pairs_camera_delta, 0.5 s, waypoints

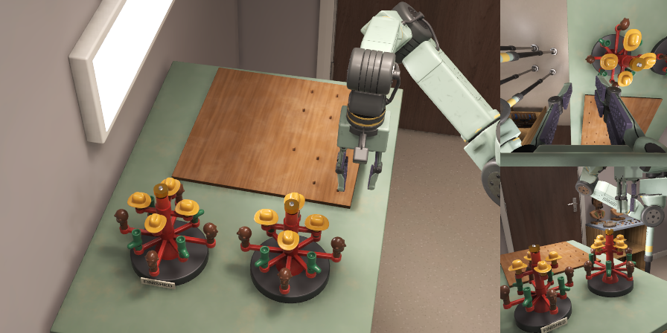R 194 20 1470, 1 70 71, -98 -12 13, 40. Base. Camera 1320, -2 -70 -71

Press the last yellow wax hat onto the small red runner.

position x=+2 y=+1 z=+2 rotation rx=+0.1 ry=+0.4 rz=-0.4 | base forward=+0 left=+0 turn_left=+0.0
